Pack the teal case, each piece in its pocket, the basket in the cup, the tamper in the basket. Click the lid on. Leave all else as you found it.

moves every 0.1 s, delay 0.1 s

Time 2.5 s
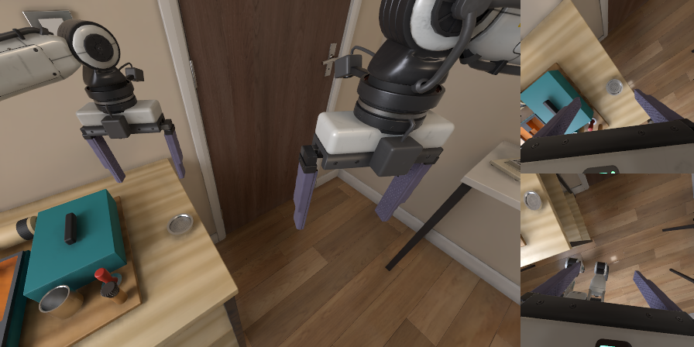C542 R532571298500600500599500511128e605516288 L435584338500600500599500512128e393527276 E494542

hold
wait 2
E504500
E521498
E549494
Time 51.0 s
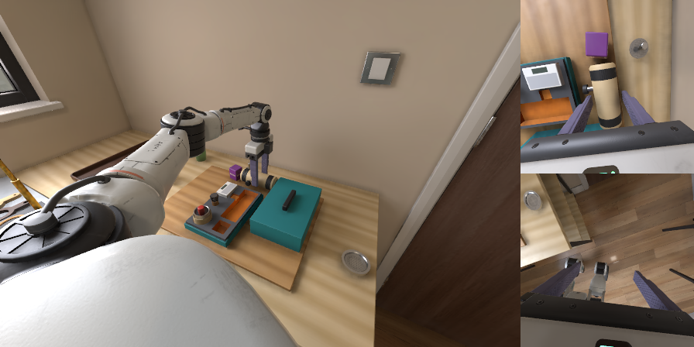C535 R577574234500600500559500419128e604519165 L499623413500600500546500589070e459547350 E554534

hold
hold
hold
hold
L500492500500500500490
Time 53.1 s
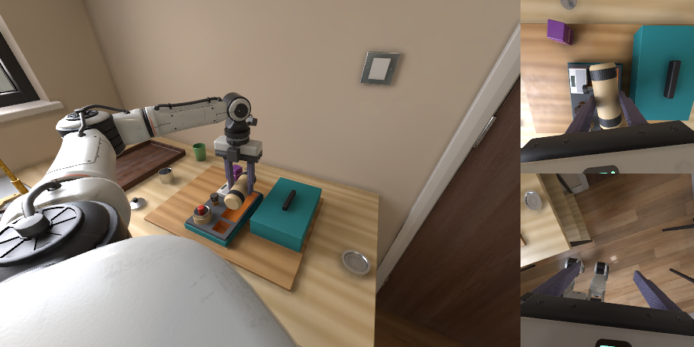C535 R577574234500600500559500419128e604519165 L483610376500600500593500462055e418543338 E554534

L498510496500508500500
L500505499500503500500
L500500500500501500500
hold
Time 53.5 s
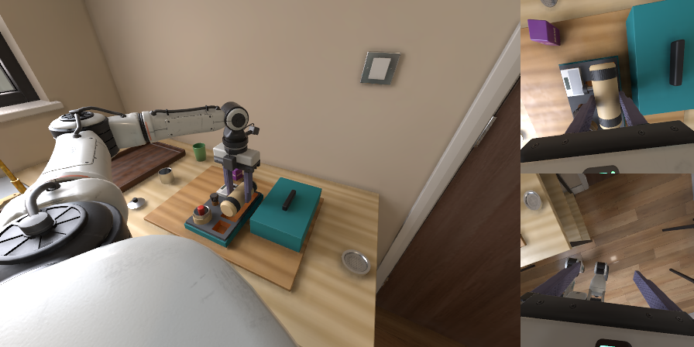C535 R577574234500600500559500419128e604519165 L482613375499600499589500455055e418543338 E554534

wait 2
L500500500
L500502500
L500504499
L500504500
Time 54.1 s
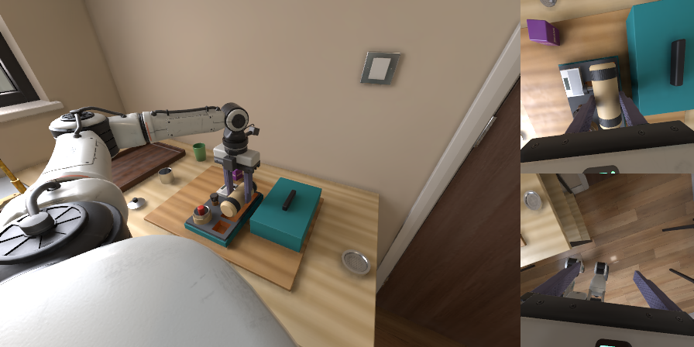C535 R577574234500600500559500419128e604519165 L482614375499600499589500455055e418543338 E554534

L500504500
L500504500
L500505500
L500505500
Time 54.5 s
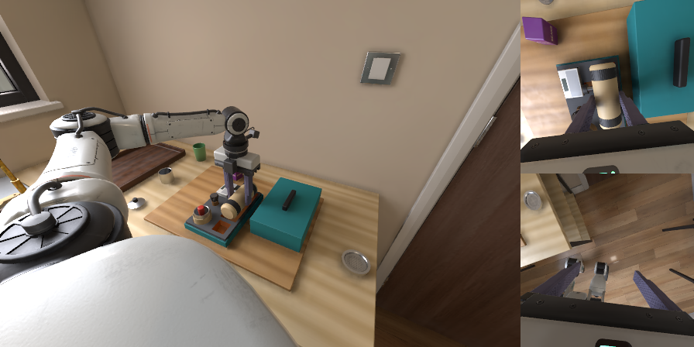C535 R577574234500600500559500419128e604519165 L482617375499600499589500455055e418543338 E554534

L500504500
L500504500
L500504500
L500504500
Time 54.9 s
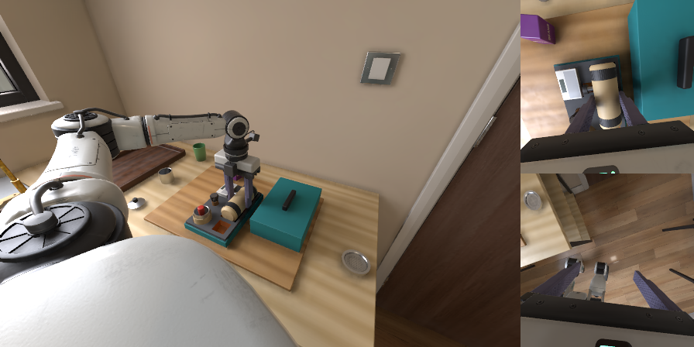C535 R577574234500600500559500419128e604519165 L482619375499600499589500455055e418544338 E554534

L500504500
L500504499
L500502499
L500501500
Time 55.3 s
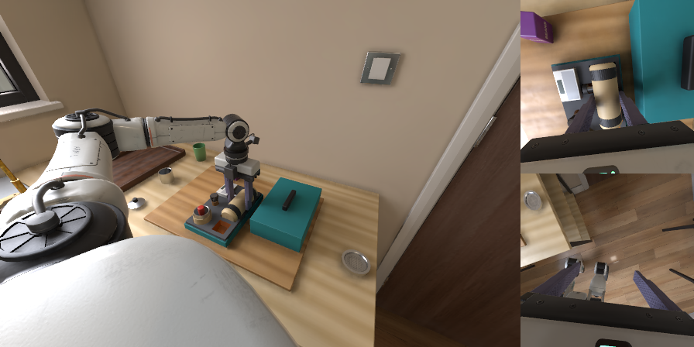C535 R577574234500600500559500419128e604519165 L482621375500600500589500455055e418544338 E554534

hold
hold
L500499500500500500500
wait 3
L500500500500500500516
hold
hold
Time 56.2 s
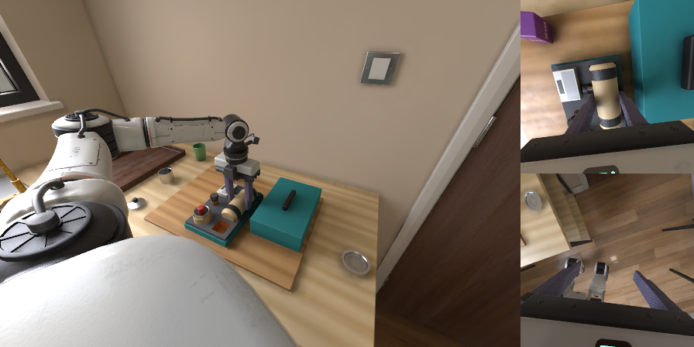C535 R577574234500600500559500419128e604519165 L482621375500600500589500455055e418544338 E554534

hold
hold
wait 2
L500494500
L499486501
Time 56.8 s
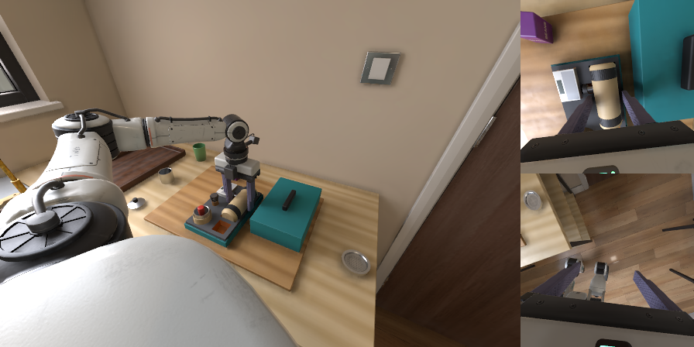C535 R577574234500600500559500419128e604519165 L482621375500600499589500455071e418544338 E554534

L498476509502502499500
L497469520503504499497
L495476534504505498500
L494490546505505497500
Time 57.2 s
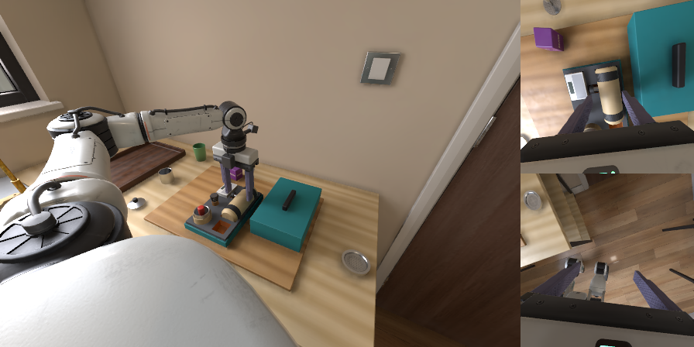C535 R577574234500600500559500419128e604519165 L481609382502600503587500451071e418543338 E554534

L492499553506506497500
L492502554506507497500
L492503553506506497500
L493502553506506496500
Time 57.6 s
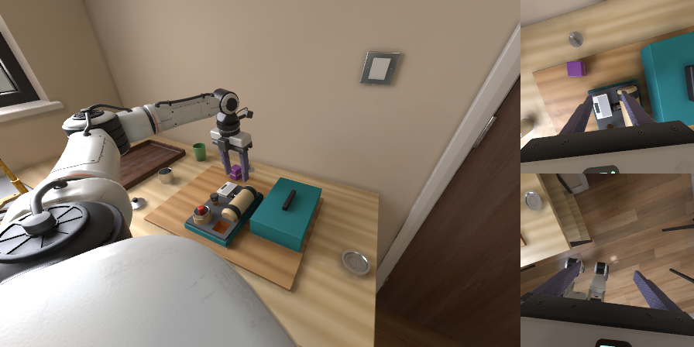C535 R577574234500600500559500419128e604519165 L477609404507599509582499443068e425544342 E554534

L494503548506505497500
L494505541505504498497
L496507527504503499497
L498509514
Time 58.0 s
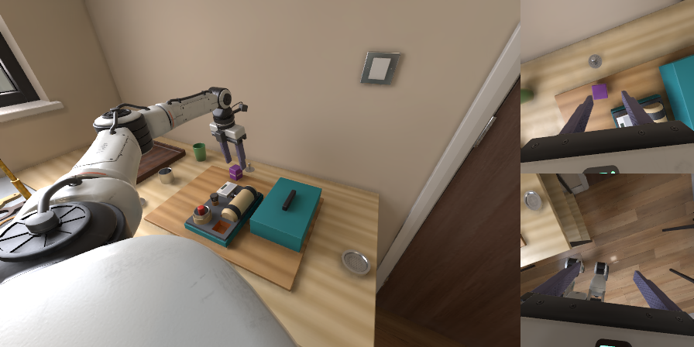C535 R577574234500600500559500419128e604519165 L474610424513598514578499437068e434545346 E554534

L500507506501501499497
hold
L500500500501500500500
hold
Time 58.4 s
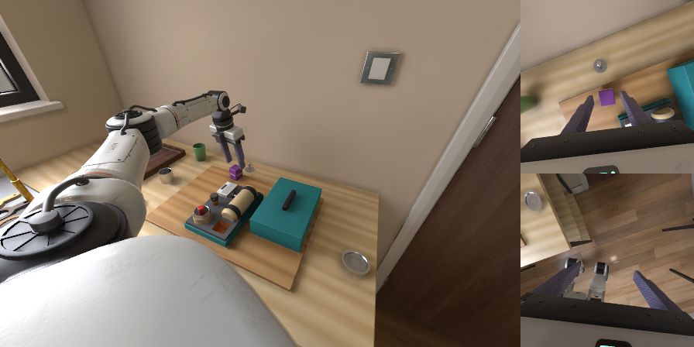C535 R577574234500600500559500419128e604519165 L474613426514598516577499436065e435545346 E554534

hold
hold
L499506501500499500500
L499512501499499500492
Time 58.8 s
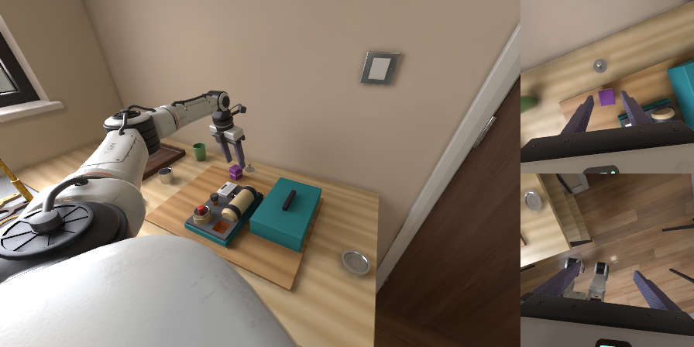C535 R577574234500600500559500419128e604519165 L474613426513598516577500436065e435546346 E554534

L499517500
L500520500500500500489e502500502
L500516500e502499502
L500509501e502502501
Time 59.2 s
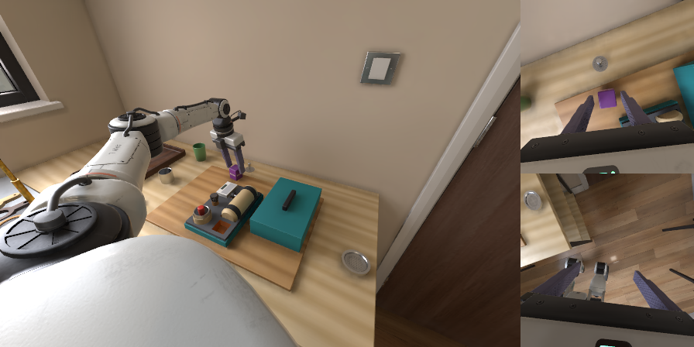C535 R577574234500600500559500419128e604519165 L474620426513598516578500437054e436546347 E554534

L500505500
hold
hold
L500500500500500501480
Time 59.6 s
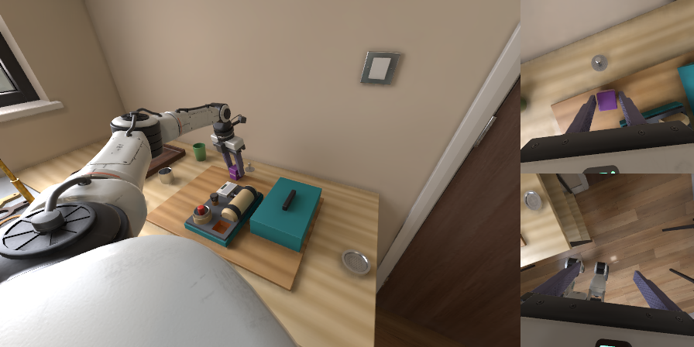C535 R577574234500600500559500419128e604519165 L474622426513598516578500437054e436547347 E554534

L500500500
hold
hold
hold
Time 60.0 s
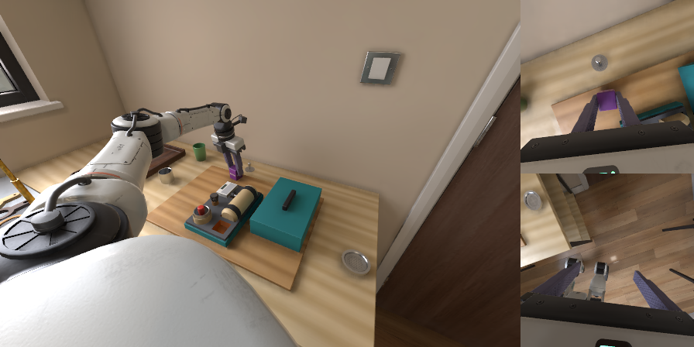C535 R577574234500600500559500419128e604519165 L474622426513598516578500437039e437547347 E554534

hold
L500500500500499500492
hold
hold
L500492500
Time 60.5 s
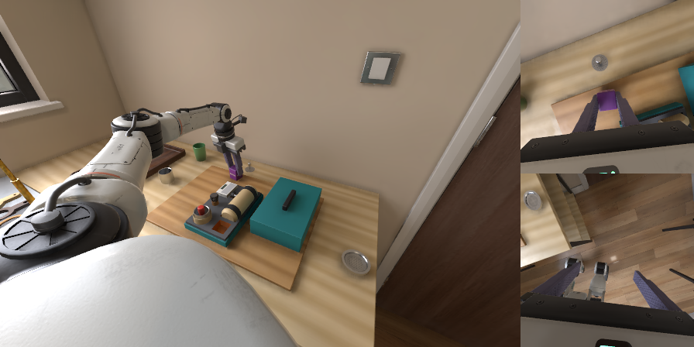C535 R577574234500600500559500419128e604519165 L474622426512598516578500438039e437547347 E554534

L499482498
L500471489500499499500
L499466478500498500500
L498472465500497500500
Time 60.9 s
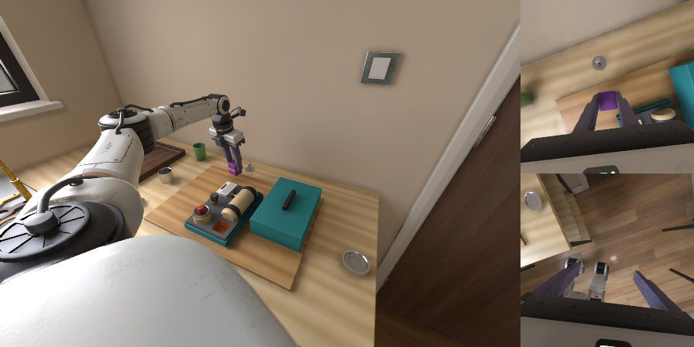C535 R577574234500600500559500419128e604519165 L474611421512598517579501439039e429544344 E554534

L498483454499497500500
L497490449499497500500
L498492448499496499500
L498492448498496499500
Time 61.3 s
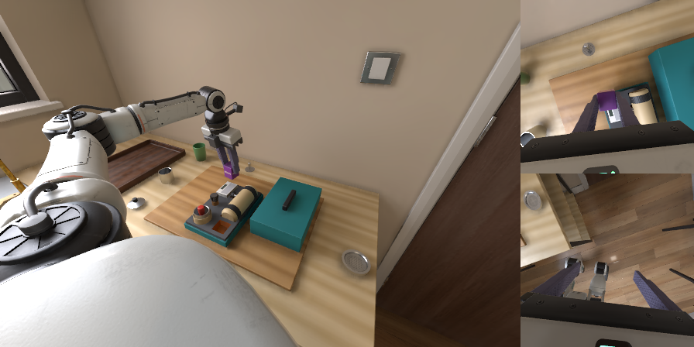C535 R577574234500600500559500419128e604519165 L473605400511598518583501444039e412543334 E554534

L498492448498497500500
L498493448499497500500
L498493448499496500500
L497493448498496500500e481502480
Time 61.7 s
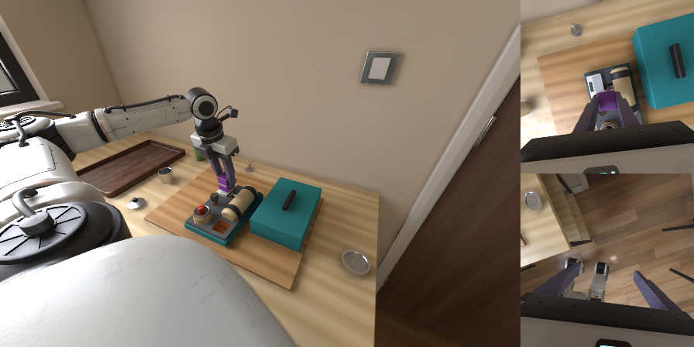C535 R577574234500600500559500419128e604519165 L472601377510598519586501448039e402542324 E554534

L498494449498497500500e484503480
L498501451499497500500e485502481
L498510457499497500500
L499521471498498500500
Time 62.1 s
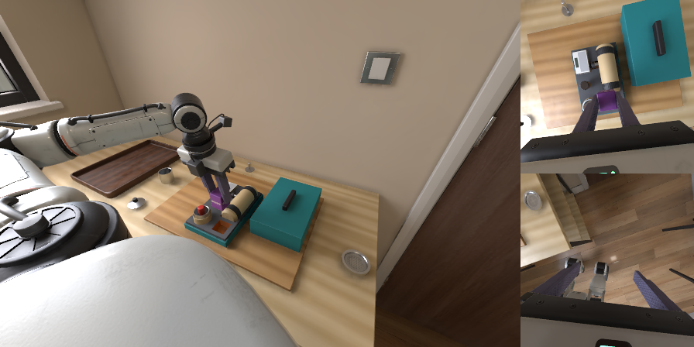C535 R577574234500600500559500419128e604519165 L471601356509598520588501453039e395543315 E554534

L500529485498498500500
L500525494
L500515498
L500507499
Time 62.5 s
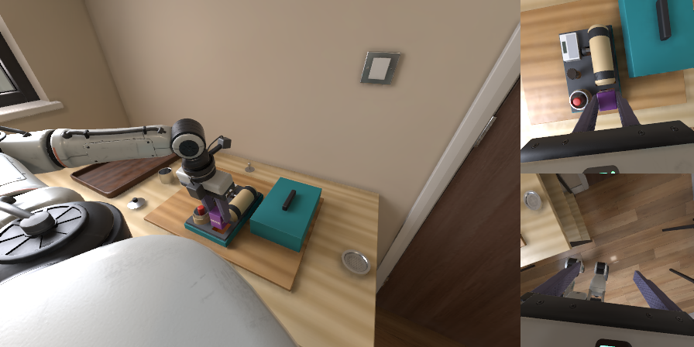C535 R577574234500600500559500419128e604519165 L471612352509598518589500454039e394541313 E554534

hold
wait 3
L500501501
L500503501
L500504501
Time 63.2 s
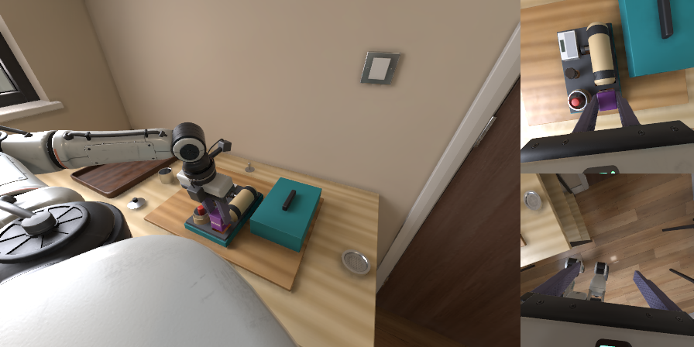C535 R577574234500600500559500419128e604519165 L471613352509598518589500454039e394541314 E554534

L500505500
L500505500
L500505500
L500505500
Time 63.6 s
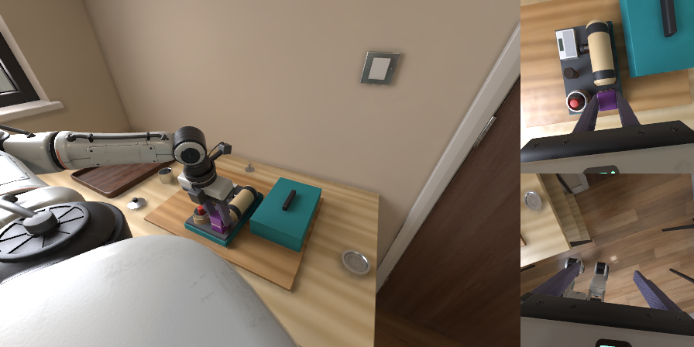C535 R577574234500600500559500419128e604519165 L471615352509598518589500454039e394541314 E554534

L500505500
L500505500
L500505500
L500505500
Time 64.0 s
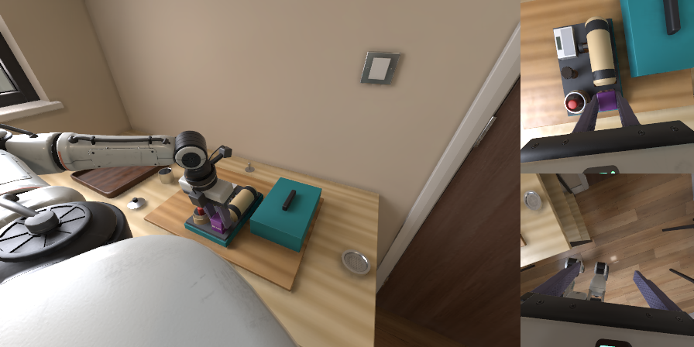C535 R577574234500600500559500419128e604519165 L471617352509598518589500454039e395541314 E554534

L500505500e501504501
L501505500
L501505500
L500504500
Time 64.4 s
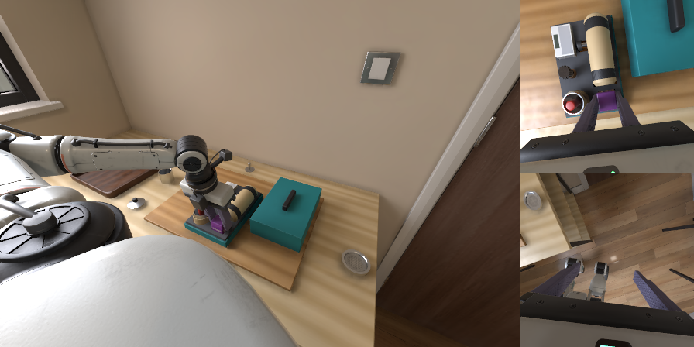C535 R577574234500600500559500419128e604519165 L471620352509598518589500454039e395541315 E554534

hold
hold
L499501500500500500516
hold
hold
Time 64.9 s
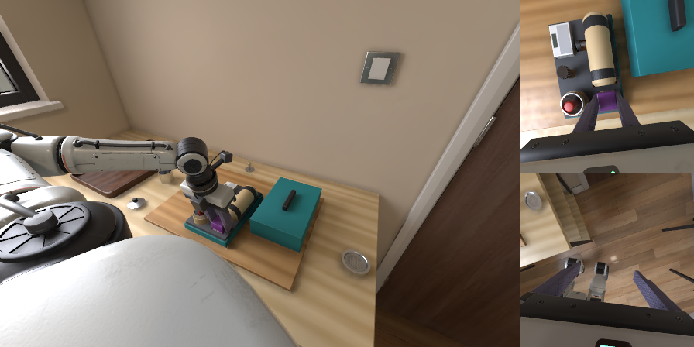C535 R577574234500600500559500419128e604519165 L471620352509598518589500454039e395541315 E554534

hold
hold
hold
L500497501
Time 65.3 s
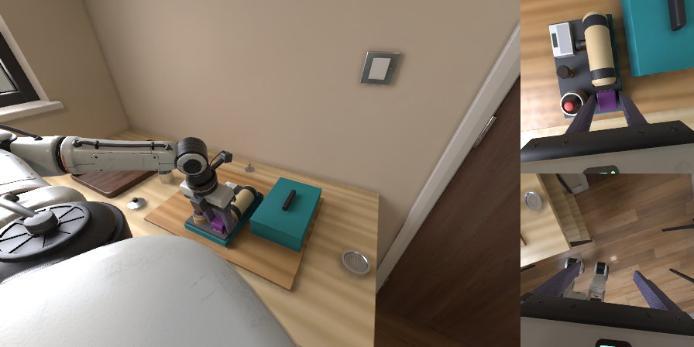C535 R577574234500600500559500419128e604519165 L471620352509598518589500454055e395541315 E554534

L500491501
L506481502499500501497
L515471504497499501500
L526472508496499501500
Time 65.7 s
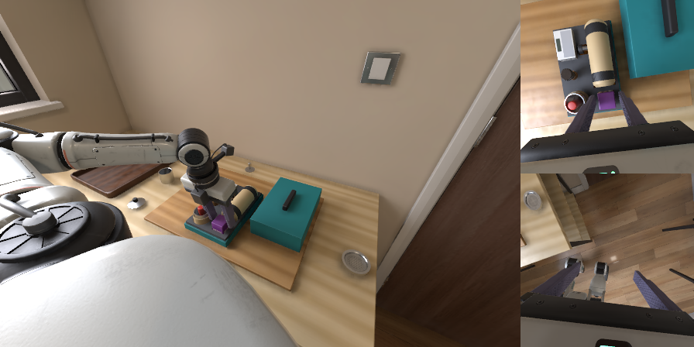C535 R577574234500600500559500419128e604519165 L474612353508598516589500455055e397542318 E554534

L536482512496500502500
L543490514496500503500
L545493515496500502496
L545494515496500502494
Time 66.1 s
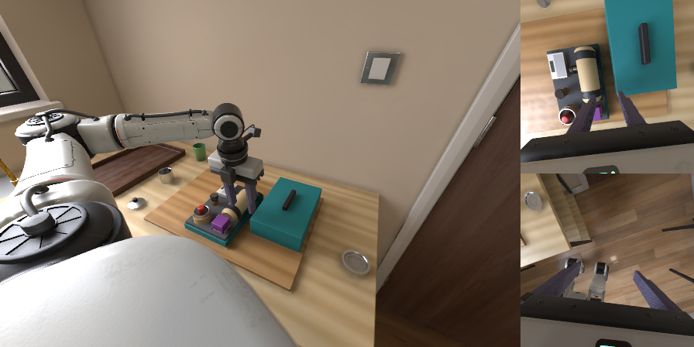C535 R577574234500600500559500419128e604519165 L491606359505599509589500455048e415543336 E554534

L545495515496500502500
Re500500501 L545496515497500502500e549499523
L545495515497500501500e549497518
L541495514497500501497e545497513
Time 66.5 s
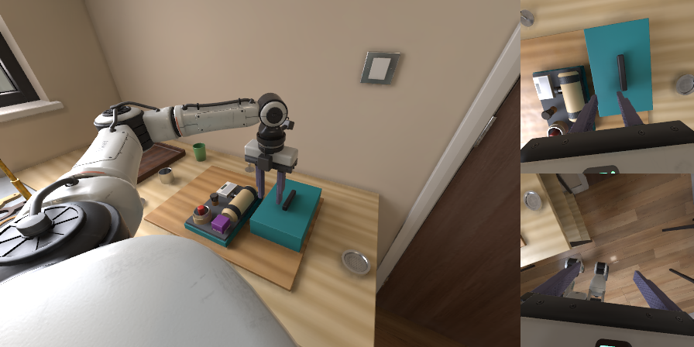C535 R577574234500600500559500419128e604519165 L512604366501600503589500455046e438543347 E554534

L534498512498500501500
L524502509
L512506505500500500500
L504507502
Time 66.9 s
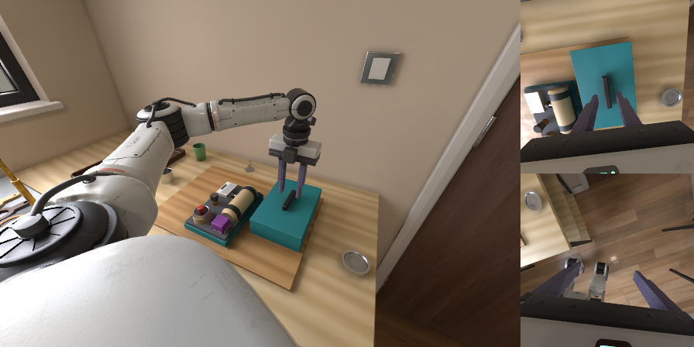C535 R577574234500600500559500419128e604519165 L523604370500600500589500455043e450543350 E554534

hold
hold
hold
L500504501
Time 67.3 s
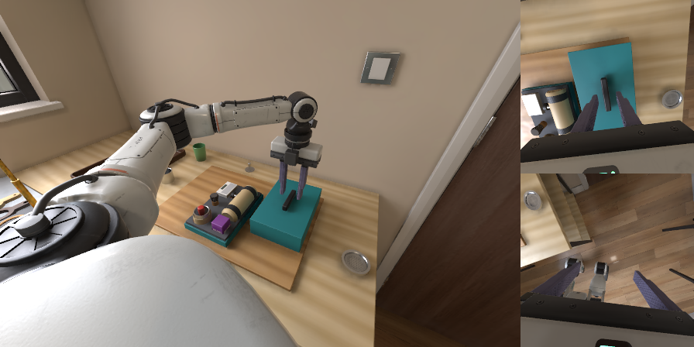C535 R577574234500600500559500419128e604519165 L523605370500600500589500455043e451543350 E554534

L499509501500499500491
L499514501
L499516501500500500487
L500513501
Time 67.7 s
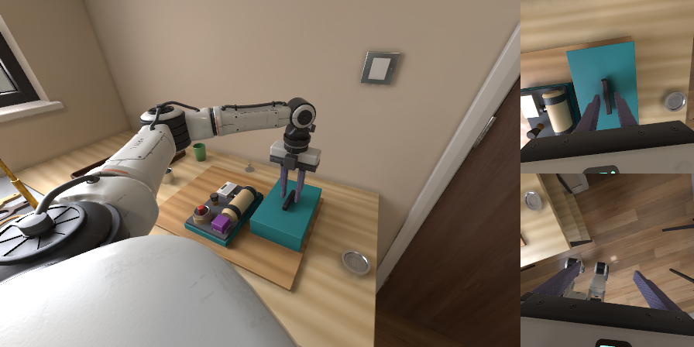C535 R577574234500600500559500419128e604519165 L523611370500600500590500456030e450545350 E554534

L500508500
L500504499
hold
hold
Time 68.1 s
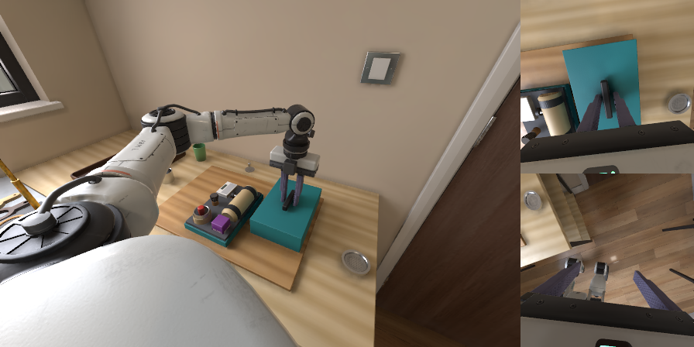C535 R577574234500600500559500419128e604519165 L523613370500600500590500456030e450545350 E554534

L500500500500500499478
hold
hold
hold
hold
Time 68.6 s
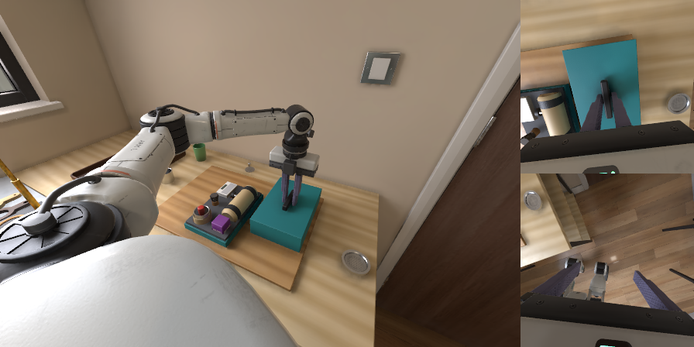C535 R577574234500600500559500419128e604519165 L523613370501600500590499456015e450545350 E554534

hold
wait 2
L500492500
L500483500
L499471500
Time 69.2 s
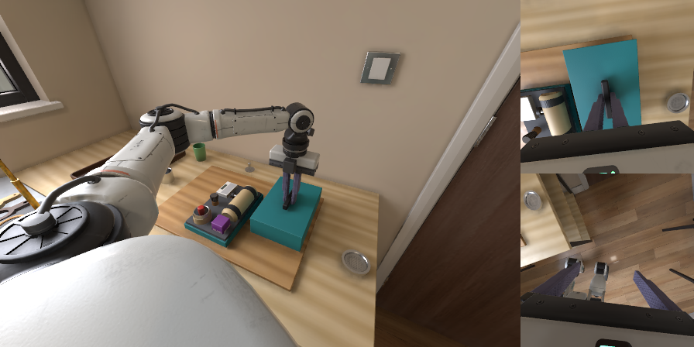C535 R577574234500600500559500419128e604519165 L523610370501600500590499456015e450544350 E554534

L495462501
L483462502
L470468502
L460480503
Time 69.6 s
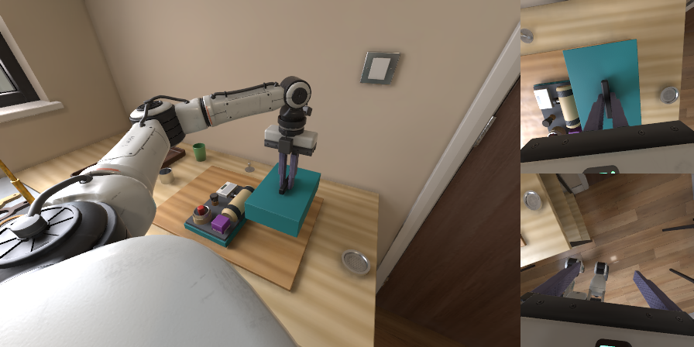C535 R577574234500600500559500419128e604519165 L515594371501600500590499456015e444541349 E554534

L454490504499500501500
L451494503
L451494503
L451495504500501500500
